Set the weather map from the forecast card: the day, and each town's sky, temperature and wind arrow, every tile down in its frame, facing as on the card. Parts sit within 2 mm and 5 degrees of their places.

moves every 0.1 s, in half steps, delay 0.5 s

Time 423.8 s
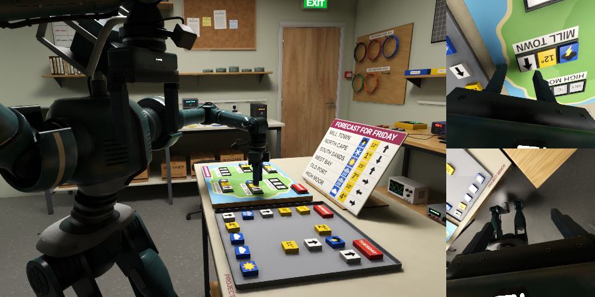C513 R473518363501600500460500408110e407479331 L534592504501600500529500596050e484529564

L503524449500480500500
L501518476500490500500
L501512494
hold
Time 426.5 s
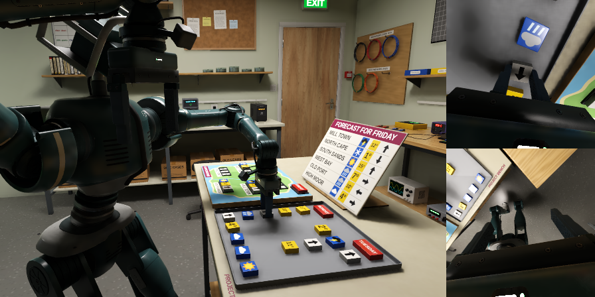C513 R473518363501600500460500408110e407479331 L536605469500600500482500598035e513529537

L496458554500524500500
L495472587500534500500e442492565
L493486611500544500500
L493496623500550500500
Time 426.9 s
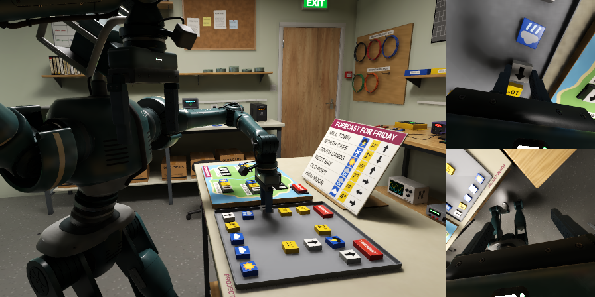C513 R473518363501600500460500408110e407479331 L536599469500600500483500598035e512528538

L492500627502552500500
L492502627502552500500
L492502627502552500500
L492500627502554500500
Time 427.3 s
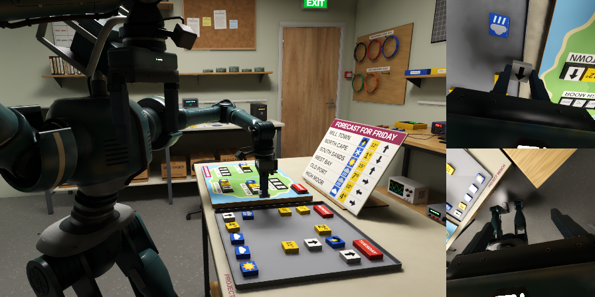C513 R473518363501600500460500408110e407479331 L535592481501600500499500600035e504526548

L494500628500554500500
L494502628500554500500e426518520
L492502627500554498500
L492502625500554498500
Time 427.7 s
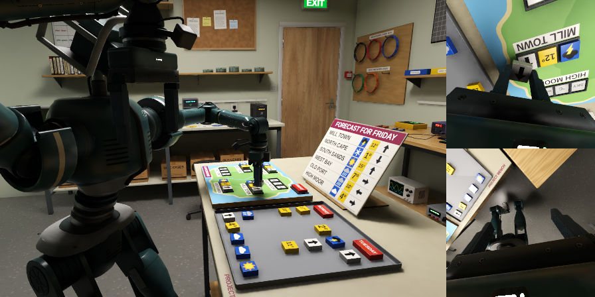C513 R473518363501600500460500408110e407479331 L534592511500600499540500592035e484529564

L492500627502552500500
L494500626502552500500e470504504
L493504621502552498500e481508502
L493508605502544498500e492508500
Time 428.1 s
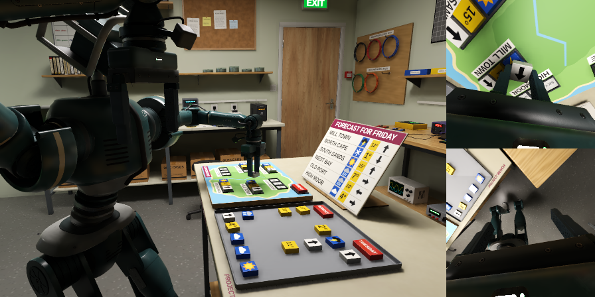C513 R473518363501600500460500408110e407479331 L532592539500600499572501569035e466532570

L496512583502536500500
L499516551500524500500
L501518525500512500500
L502512509
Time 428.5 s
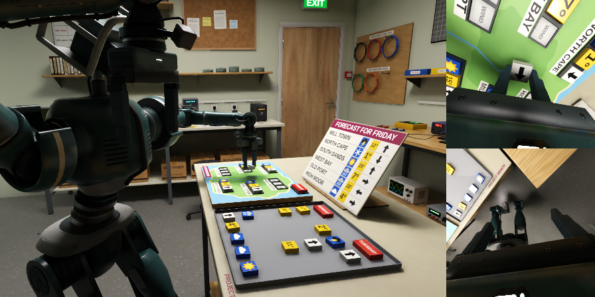C513 R473518363501600500460500408110e407479331 L531592566500600499593500537035e457534572

L500508500
L500506498
hold
hold
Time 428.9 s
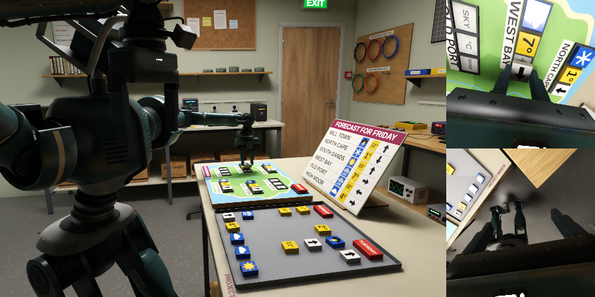C513 R473518363501600500460500408110e407478331 L530595582500600499599500516035e456534572

L500498500
hold
L500504500
L498510500
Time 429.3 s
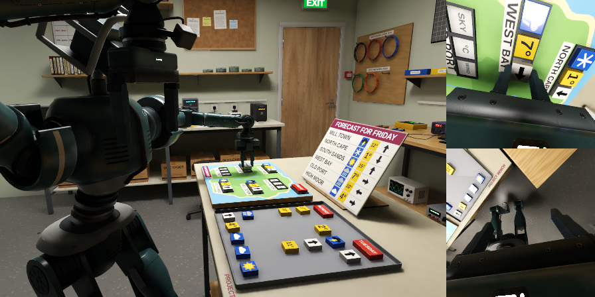C513 R473518363501600500460500408110e407478331 L530597582500600499599500515035e456534572

L498512500
L500512500
L500512500
L500510500
L500506502
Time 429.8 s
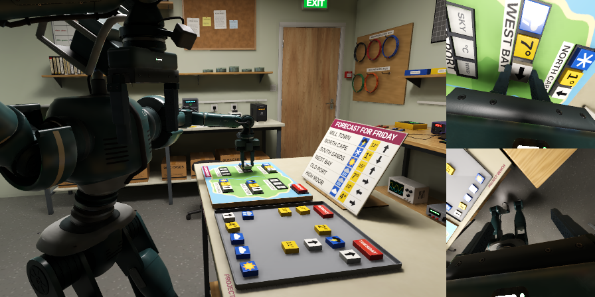C513 R473518363501600500460500408110e407478331 L530597582500600499599500515035e456534572

hold
hold
L500500500500502498510
L500500500500502498508
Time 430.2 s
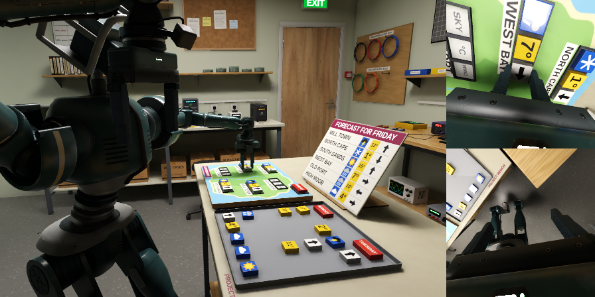C513 R473518363501600500460500408110e407478331 L530599582500600499599500515035e456534572

L500500500500500500500
hold
L500500500500500500507
L500494500
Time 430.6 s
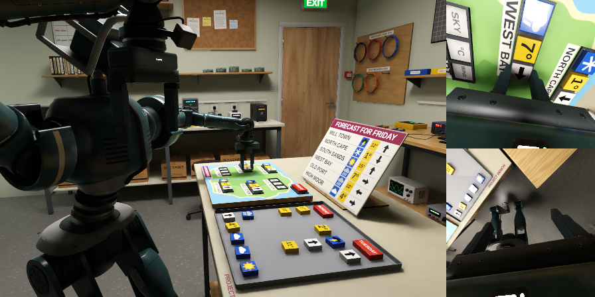C513 R473518363501600500460500408110e407478331 L530600582500600499599500515035e456534572

L500486500
L499476496
L499472485
L497472460
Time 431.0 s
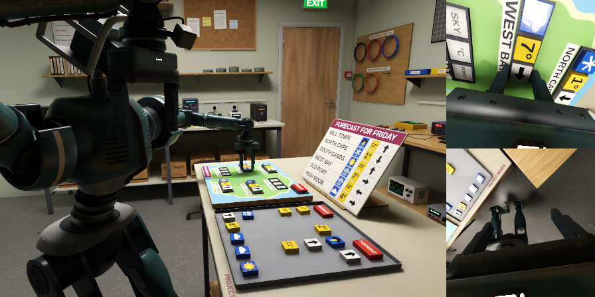C513 R473518363501600500460500408110e407478331 L530600582500600499599500515043e456534572

L494476435502502500500e487504501
L493484406502504500500e494504501
L490492381500504502500e500504500
L491498369498504502500e508500500
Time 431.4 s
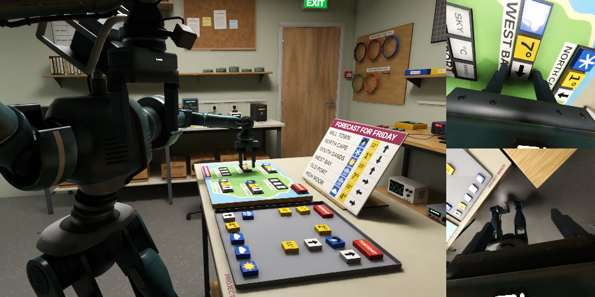C513 R473518363501600500460500408110e407478331 L530597582500600499599500514050e456534572

L489500366500504500500e521498499
L490500364500504500500e538492496
L490500364e551494493
L490500364498504502500
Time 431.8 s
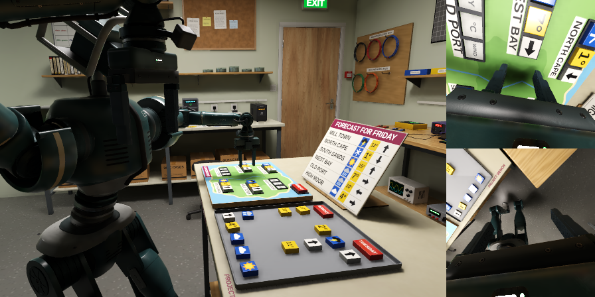C513 R473518363501600500460500408110e407479331 L529592568501600501599499513050e453534572

L492500365498506500500
L490502364
L490502364500504502500
L490500364500504502500
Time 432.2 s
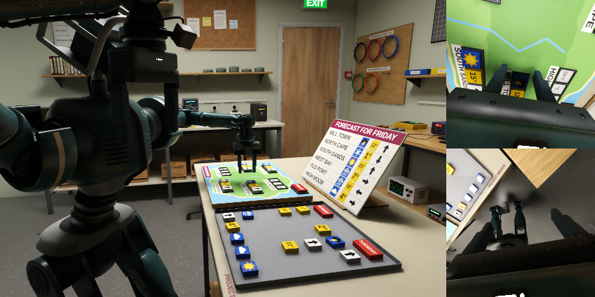C513 R473518363501600500460500408110e407479331 L526592540501600501599499510050e458534572

L491502367500504500500
Re498500500 L490510371498504500500e608482420
L490520379498504500500
L493524404
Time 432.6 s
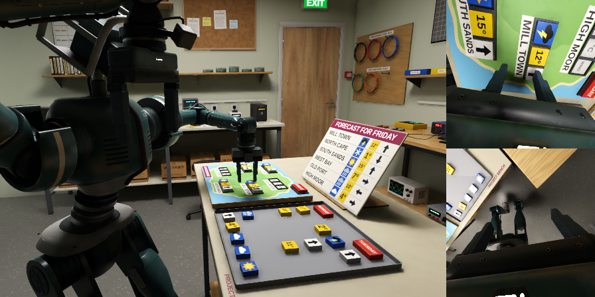C513 R473518363501600500460500408110e407479331 L524592511501600500600499507050e475531568

L495526431500502500500
L498522463
L501516486
L500508498
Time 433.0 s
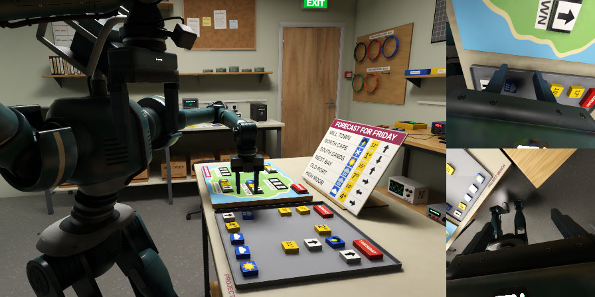C513 R473518363501600499460500408110e407479331 L521593482500600501600500504050e499527553

L500504500
hold
hold
L502506500
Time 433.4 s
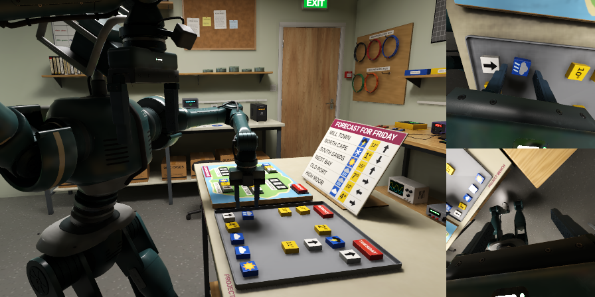C513 R473518363501600500460500408110e407479331 L520598467500600501600500502050e511527539

L502512500498498500500
L502518500
L502520500500498500495
L500518500
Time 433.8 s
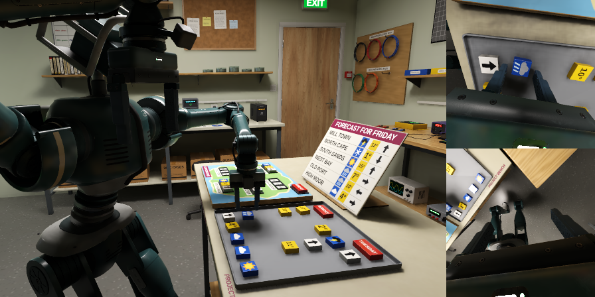C513 R473518363501600500460500408110e407479331 L520600466500600501600500502050e512528539

L500512498
hold
hold
L500500502500500500482
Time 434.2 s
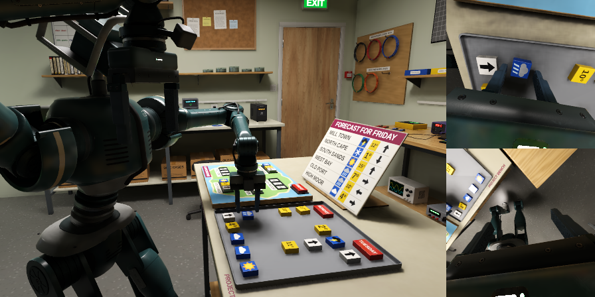C513 R473518363501600500460500408110e407479331 L520602466500600500600500503050e512529539

hold
L500500500
hold
hold
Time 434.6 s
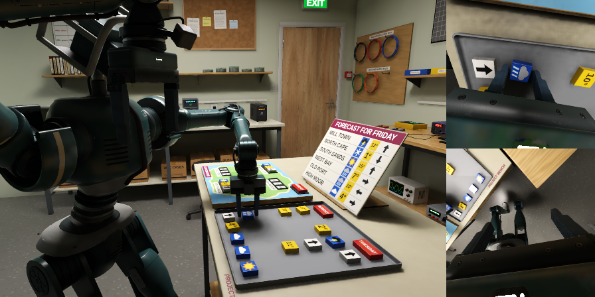C513 R473518363501600500460500408110e407479331 L520605466500600500600500503045e512530538

hold
L500490500
L500480500
L499466504
